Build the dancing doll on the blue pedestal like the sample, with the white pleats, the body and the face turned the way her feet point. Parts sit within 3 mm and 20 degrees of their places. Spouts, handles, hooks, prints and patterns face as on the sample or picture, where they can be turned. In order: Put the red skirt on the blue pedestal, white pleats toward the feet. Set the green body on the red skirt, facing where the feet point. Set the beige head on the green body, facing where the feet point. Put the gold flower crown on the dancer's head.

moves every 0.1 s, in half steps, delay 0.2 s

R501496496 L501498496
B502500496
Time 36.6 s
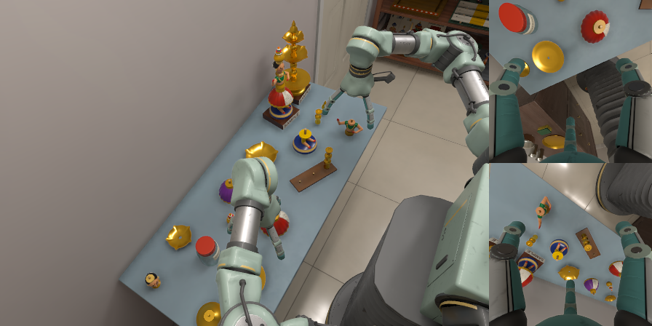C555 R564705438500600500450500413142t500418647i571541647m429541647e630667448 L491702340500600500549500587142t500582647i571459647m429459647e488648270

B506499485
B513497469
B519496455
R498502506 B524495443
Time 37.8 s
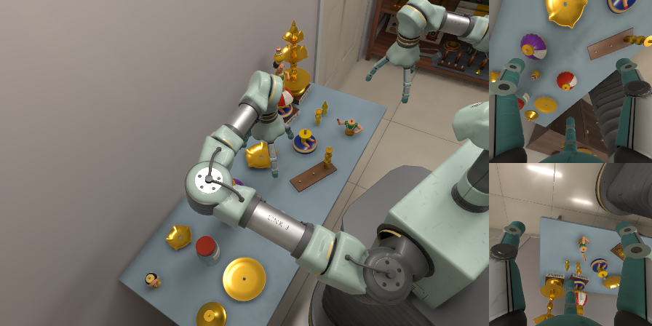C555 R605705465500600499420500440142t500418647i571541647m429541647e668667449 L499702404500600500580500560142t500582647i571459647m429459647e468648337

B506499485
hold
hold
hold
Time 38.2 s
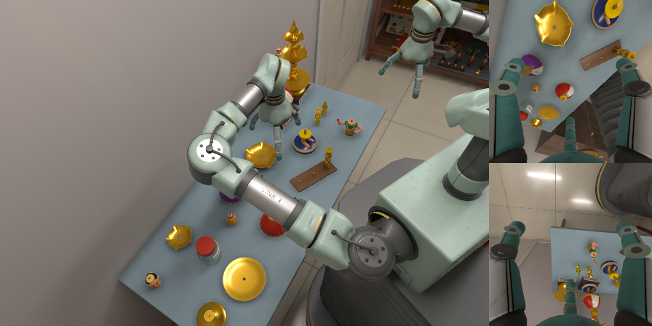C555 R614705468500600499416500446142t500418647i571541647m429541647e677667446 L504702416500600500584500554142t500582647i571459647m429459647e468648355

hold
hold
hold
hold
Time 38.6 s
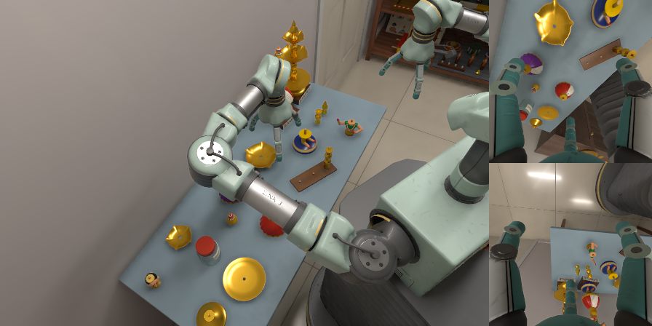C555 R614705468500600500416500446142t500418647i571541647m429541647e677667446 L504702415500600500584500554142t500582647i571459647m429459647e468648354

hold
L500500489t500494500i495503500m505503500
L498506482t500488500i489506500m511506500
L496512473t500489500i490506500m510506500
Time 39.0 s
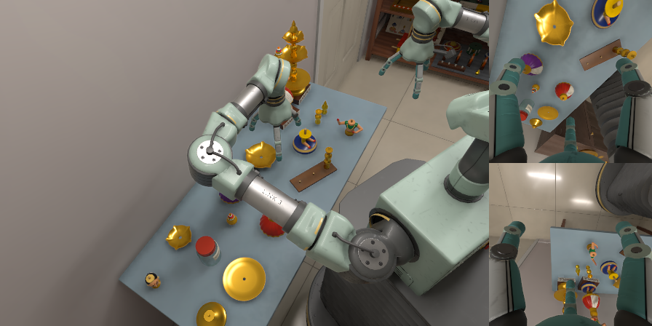C555 R614705468500600499416500446142t500418647i571541647m429541647e677667446 L504702415500600500584500554142t500582647i571459647m429459647e468648354

L495518464t500491500i491505500m509505500
L493522452t500494500i490506500m510506500
L492528443t500495500i490506500m510506500
L491532436t500495500i491505500m509505500
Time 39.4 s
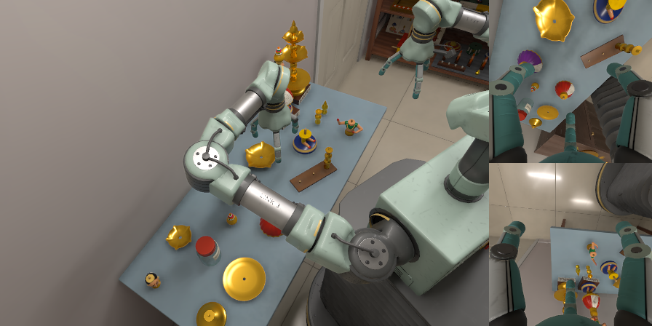C555 R614705468500600499416500446142t500418647i571541647m429541647e677667446 L503705411500600500584500554118t500568647i558466647m442466647e466649352

L491534430t500493500i490506500m510506500
L492536428t500492500i490506500m510506500
L492536428t500492500i490506500m510506500
L492536428t500491500i496502500m504502500
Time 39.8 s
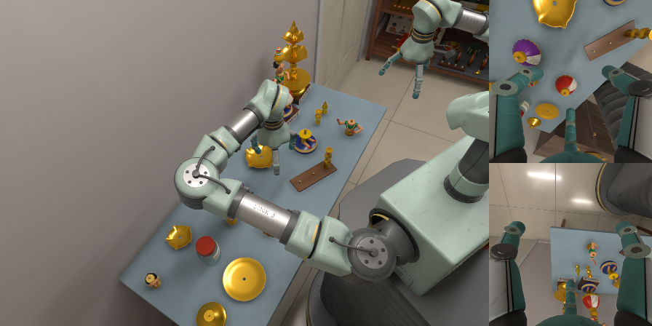C555 R613705468500600499416500446142t500418647i571541647m429541647e677667446 L501711400500600500584500554094t500560647i546474647m454474647e461653344

L492538428t500491500i496502500m504502500
L492540428t500492500
L491542430t500496500
L491546434t500499500
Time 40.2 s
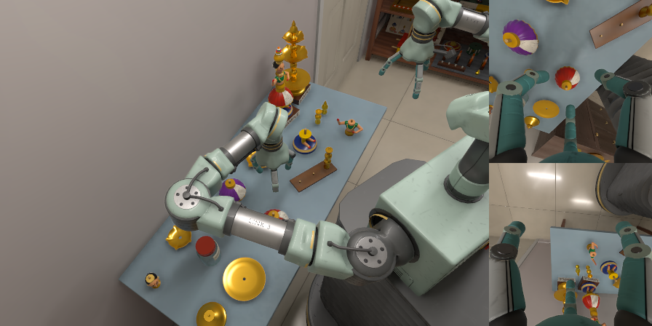C555 R614705468500600499416500446142t500418647i571541647m429541647e677667446 L500718388500600500584500554076t500549647i539478647m461478647e456658334

L492550437500500500500t500496499i494503499m506503499
L495552447t500497500i500500499m500500499
L497552454i501500500m499500500
L496548466
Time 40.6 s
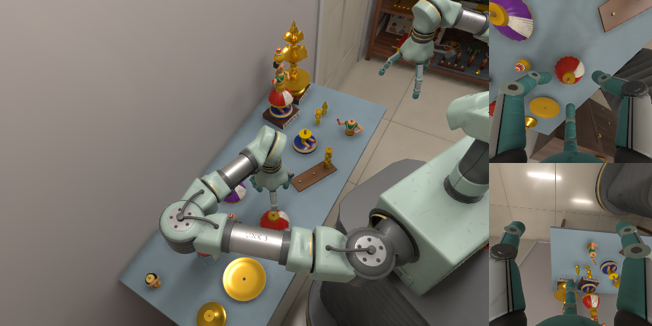C555 R613705468500600499416500446142t500418647i571541647m429541647e677667446 L498726377500600500584500554068t500544647i535479646m465480646e453664324

L496544477
L499534487
L501526492
R501498498 L501514496
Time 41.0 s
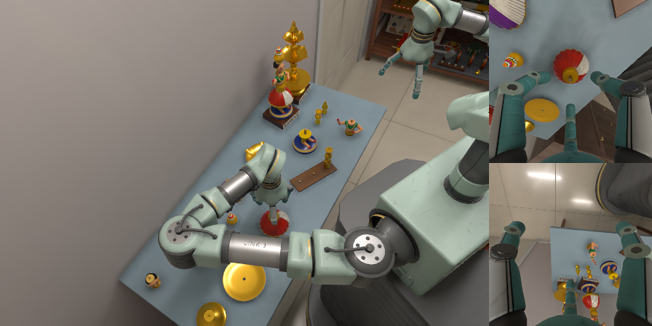C555 R613705468500600499416500446142t500418647i571541647m429541647e677667447 L497735371500600500584500554070t500543647i537479647m463479647e452669319

hold
hold
hold
hold
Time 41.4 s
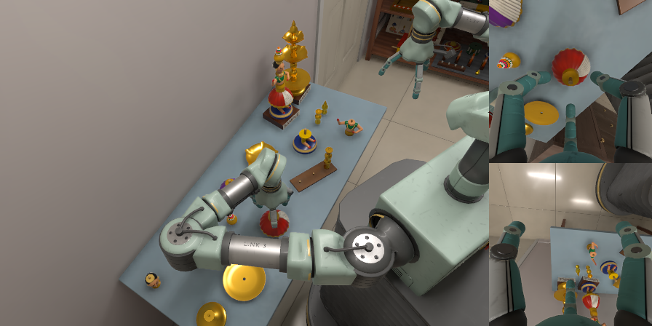C555 R613705468500600499416500446142t500418647i571541647m429541647e677667447 L498738371500600500584500554070t500543647i537479647m463479647e452671318

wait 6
L501496496
hold
hold
hold
L499508497t500495500i496502500m504502500
L499520497
L500534500t500494500i495502500m505502500
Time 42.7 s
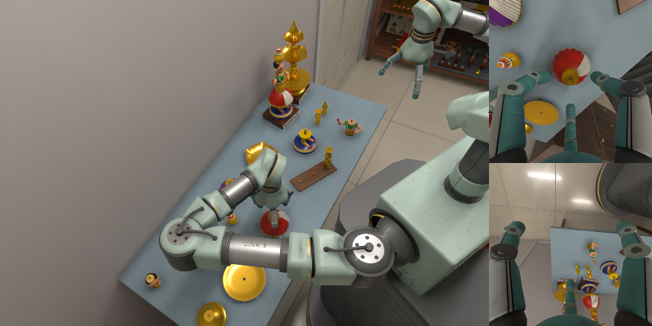C555 R613705468500600500416500446142t500418647i571541647m429541647e677667447 L498737371500600500584500554070t500543647i537479647m463479647e452671318

L500542500t500494500i495503500m505503500
L500540500t500494500i495503500m505503500
L501532498t500494500i495503500m505503500
L501516498t500494500i495503500m505503500
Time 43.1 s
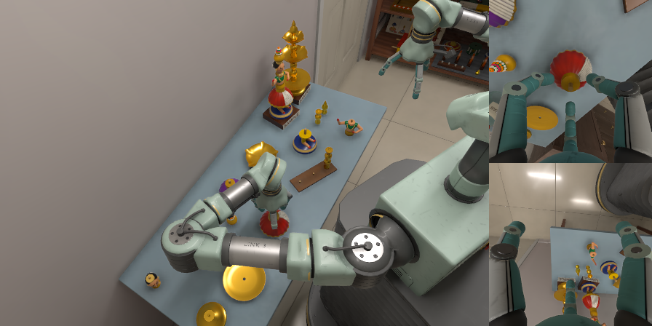C555 R613705468500600500416500446142t500418647i571541647m429541647e677667447 L497744371500600500584500554056t500535647i531482647m469482647e452674318

L501506498t500494500i495503500m505503500
Lt500494500i495503500m505503500
Lt500494500i495503500m505503500
Lt500494500i495503500m505503500
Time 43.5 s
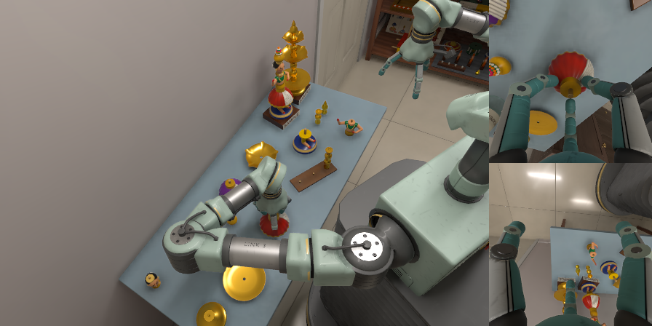C555 R613705468500600500416500446142t500418647i571541647m429541647e677667447 L497747371500600500584500554041t500528647i525485647m475485647e452676319

Lt500494500i495503500m505503500
Lt500500499i495503500m505503500
Lt500496498i496503498m504502498
Lt500489495i488507494m512507494
Lt500482492i480511489m519511489
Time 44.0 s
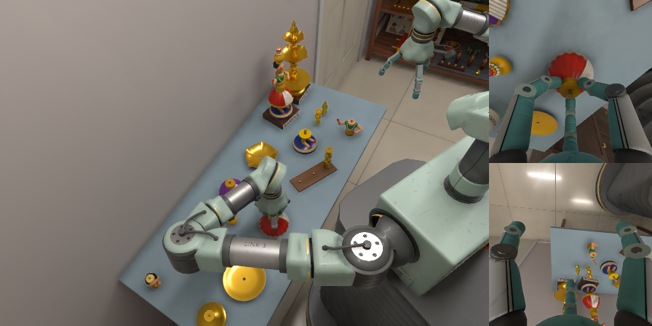C555 R613705468500600500416500446142t500418647i571541647m429541647e677667447 L497747371500600500584500554031t500523647i521488648m480488647e452676319

Lt500481491i478512487m521512487
Lm521512488
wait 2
L501482498
L501464498
L502436505500506500500
L506414517500514500500
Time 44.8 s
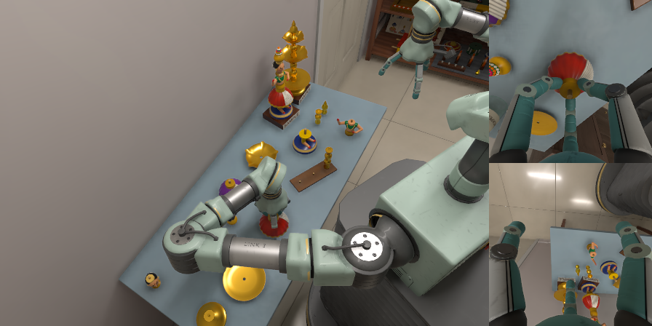C555 R613705468500600500416500446142t500418647i571541647m429541647e677667447 L497747371500600500584500554028t500521646i519489646m481489646e452676319

L512404546500526500500
L520406575500536500500
L528426603500542500500
L534446621500544500500
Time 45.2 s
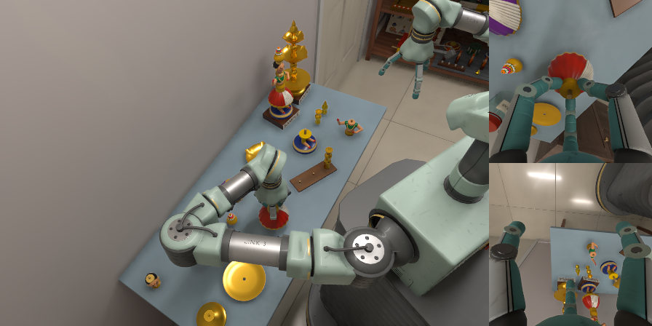C555 R613705468500600500416500446142t500418647i571541647m429541647e677667447 L498734374500600500588500548028t500521646i519489646m481489646e452669321

L536466628500544500500
L536474632502544501500
L537480630502544501500
L536480632502546501500
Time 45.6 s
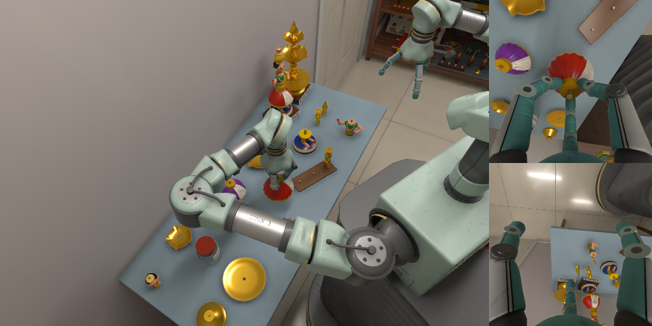C555 R613705468500600499416500446142t500418647i571541647m429541647e677667447 L504724394500600500597500524028t500521646i519489646m481489646e458661341

L539480631500546500500
L541480630503546499500
L544480629503544499500
L545480625503544499500
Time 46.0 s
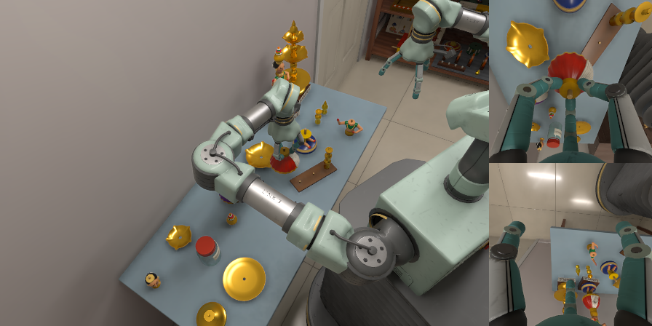C555 R614705468500600500416500446142t500418647i571541647m429541647e677667446 L510721418500600499600500496028t500521646i519489646m481489646e469657360

L550480618502542501500
L555482605502540501500
L560488577502532501500
L558496544502522501500
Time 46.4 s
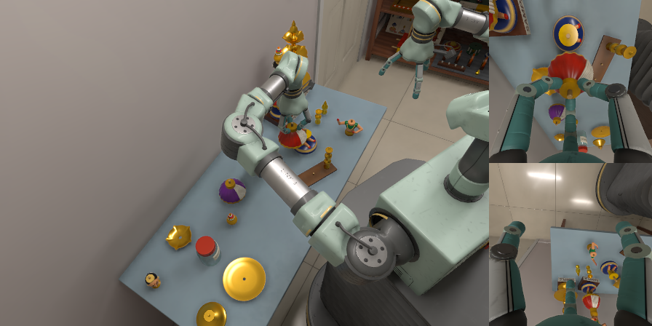C555 R614705468500600499416500446142t500418647i571541647m429541647e677667446 L518718437501600499596499473028t500521646i519489646m481489646e486654377

L543512517502512501500
L525524503
L510522497503502499500
hold
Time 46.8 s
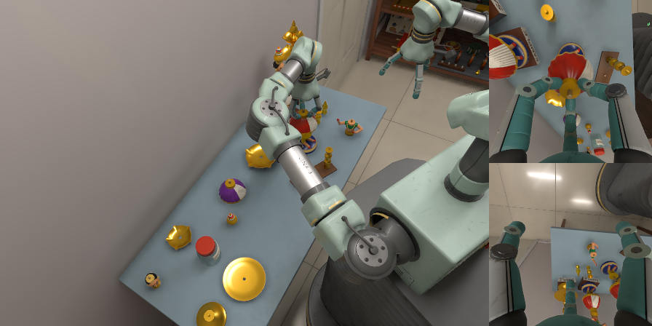C555 R614705468500600499416500446142t500418647i571541647m429541647e677667447 L529718451500600500590500456028t500521646i519489646m481489646e499654386

hold
hold
hold
hold
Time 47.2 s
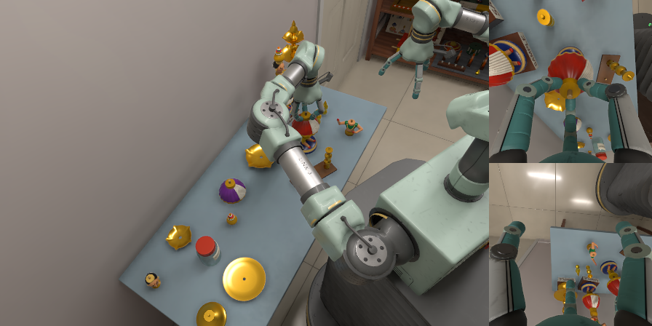C555 R613705468500600499416500446142t500418647i571541647m429541647e677667447 L530721451500600500589500455028t500521646i519489646m481489646e499656387

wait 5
L498496495
hold
hold
hold
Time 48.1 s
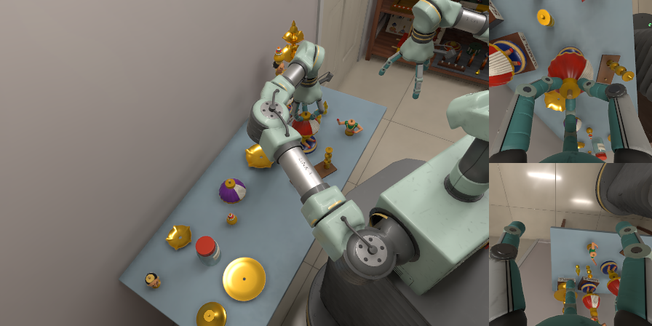C555 R614705468500600499416500446142t500418647i571541647m429541647e677667447 L530721451500600500589500455028t500521646i519489646m481489646e499656387

hold
L501500496
L501506496t500483493i479513488m521512488
L501510496
L500510496
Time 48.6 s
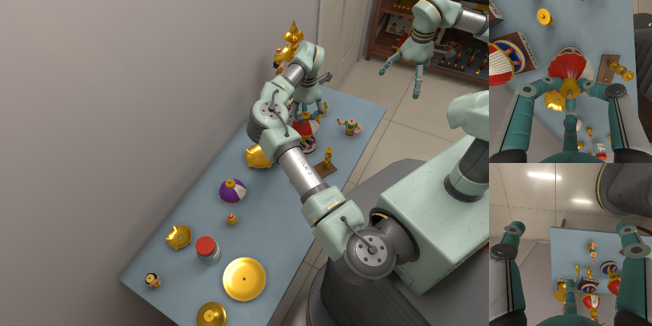C555 R614705468500600499416500446142t500418647i571541647m429541647e677667447 L530721451500600501589500455028t500521646i519489646m481489646e499656387

L500508496
L500508496
L500508496
L501508496
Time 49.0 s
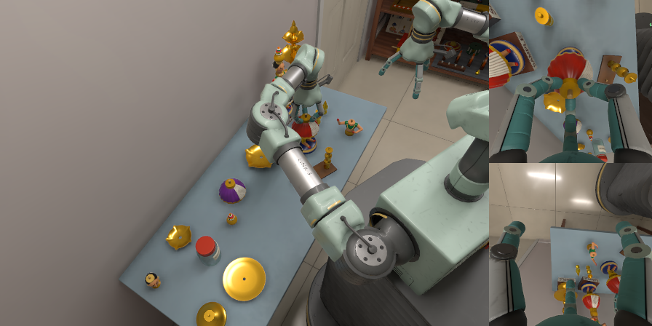C555 R614705468500600499416500446142t500418647i571541647m429541647e677667447 L530724451500600500589500455028t500521647i520489646m481489646e499658387

L500508496
L499508497
L499508497
L500508496
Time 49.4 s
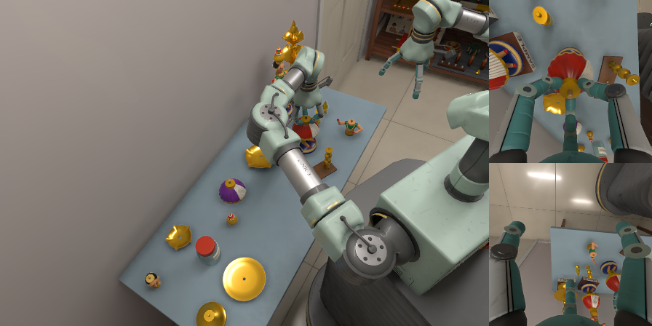C555 R614705468500600499416500446142t500418647i571541647m429541647e677667447 L530726451500600501589500455028t500521647i520489646m481489646e499659387

L500508496
L500508496
L499508497
L499508497
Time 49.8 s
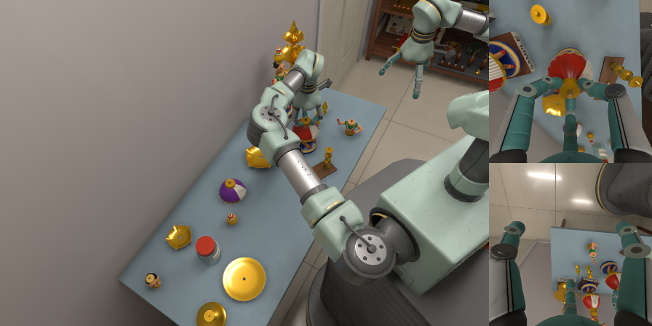C555 R614705468500600499416500446142t500418647i571541647m429541647e677667447 L530728451501600500589500455028t500521647i520489646m481489646e499660387

L500506496
L500504496
hold
L499500497
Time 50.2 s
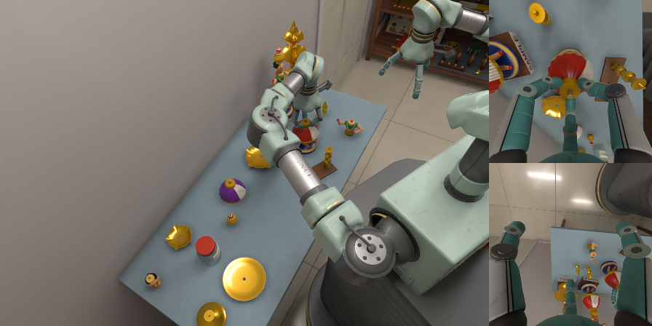C555 R614705468500600499416500446142t500418647i571541647m429541647e677667447 L530729451501600500589500455028t500521647i520489646m481489646e499662387

hold
hold
L500498496
hold
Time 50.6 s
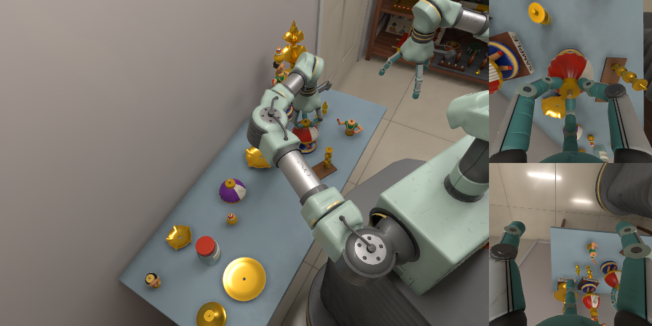C555 R614705468500600499416500446142t500418647i571541647m429541647e677667447 L530730451501600501589500455028t500521647i520489646m481489646e498662387

hold
R493500495t500508500i493496500m507496500 Lt500491497i488507495m511507495
R487504495t500512500i490494500m510494500 L500496496t500501500i499500500m500501500
R477510493500502500500t500511500i491495500m509495500 Lt500501500i501499500m499499500
R469514492500506500500t500508499i491495499m509495499 L500496496t500502500i502499500m498499500
R459520490500510500500t500506500i491495500m509495500 L500486496t500503499i502499499m497498499
R451524487500514500500t500505500i491495500m509495500 L499472497t500509500i506496500m493496500
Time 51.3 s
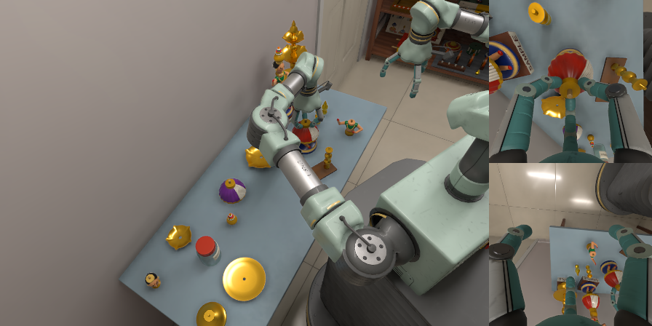C555 R612706468500600500416500446125t500429647i561535647m439535647e676667447 L530730451500600501589500455031t500523647i521488647m480488647e498662387

R443528486500516500500t500506500i490494500m510494500 L499444497t500516500i513492500m487493500
R439530487502518501500t500507500i490494500m510494500 L499420497t500519500i515491500m484491500
R437532486502518501500t500508500i490494500m510494500 L497398497500498500500
R435532485500520500500t500508500i491495500m509495500 L491390496500496500500
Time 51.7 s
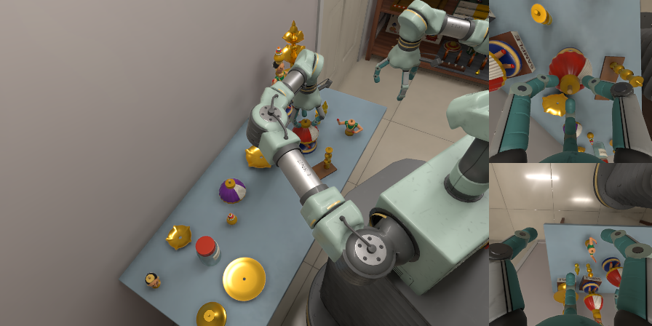C555 R604710467500600499412500453103t500437647i550529647m450529647e669670450 L530726451500600501589500455048t500532647i528484647m473484646e499659387

R434534487500520500500t500508500i496498500m504498500 L479406498500494500500
R434536487500520500500t500508500i496498500m504498500 L465434495500494500500m499500500e501470492
R436538488502518501500t500508500 L445466483498494499500e478490485
R439540487502520501500t500502500i495497499m505497499 L427484467500492500500e453500473
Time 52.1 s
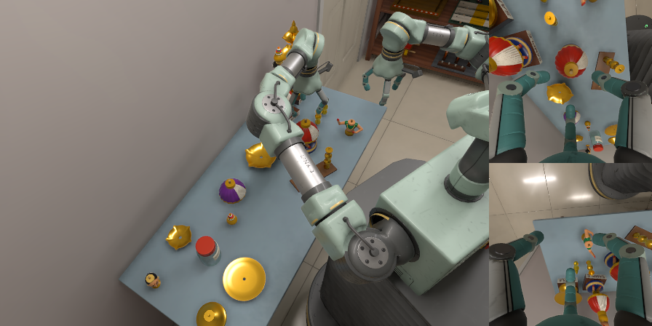C555 R593716465500600499407500464081t500447647i540523647m460523647e659675454 L529709451500600501590500456074t500545647i539478647m461477646e500648385

R441544486500520500500t500511498i484490496m516490496 L410494445500490500500
R445548487500520500500t500503500i497498500m503498500 L402496427500488500500
R453550488500518500500i504503501m496503501 L399498411500488500500
R463548490502516501500t500498501 L402498406500488500500
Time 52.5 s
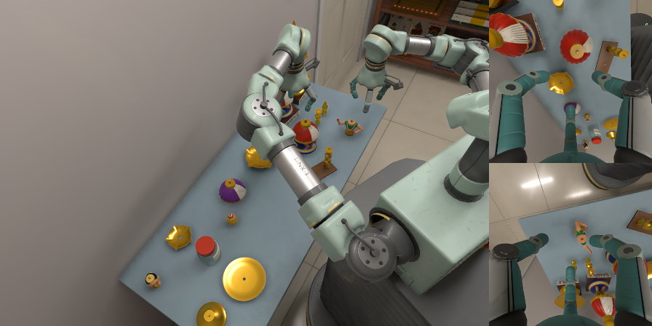C555 R582724463500600500403500475065t500455646i533519646m467519646e649681456 L517705447500600500592500461074t500546647i539478647m461478646e492646380

R475544492502512501500e475524499 L404498400500488500500
R485540494502508501500i502501500m498501500e486518499 L406498399498488499500
R493532497500506500500 L407498397497488501500
R497524497i501500500m499500500 L409498398497488501500
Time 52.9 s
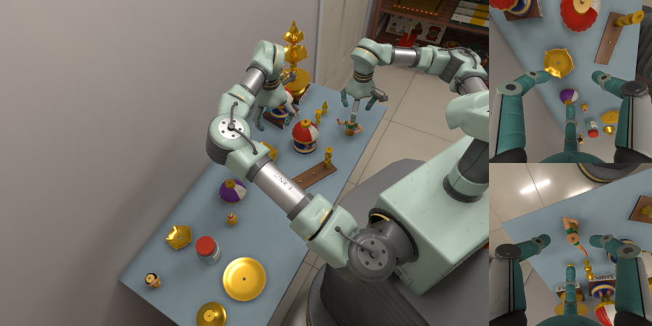C555 R574733462500600500401500485069t500457647i536521647m464521647e643687456 L499705432500600501595500468074t500546647i539478647m461478646e476646364

L411496398500488500500
L412498397500486500500
R501498498 L410498396500486500500
L412498397498488499500
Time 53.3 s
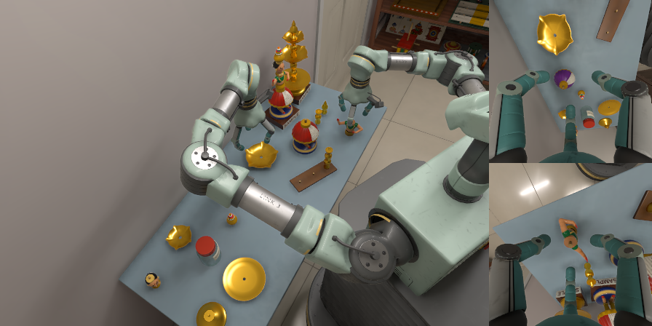C555 R573738462501600500401501487070t500457647i537522647m463522647e643689455 L483705415500600500597500475074t500546647i539478647m461478646e464646346

L412498397498488499500
L413496397497488501500
L412498397499488502500
L412498397499488502500
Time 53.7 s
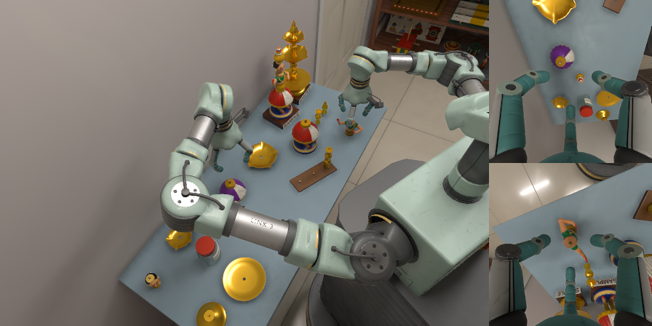C555 R573738462500600500401500487070t500457647i537522647m463521647e643690455 L467705397501600500598499482074t500546647i539478647m461478646e457647326

L412498397500488500500
L411498398500486500500
L413496399500486500500
L413498399497488501500
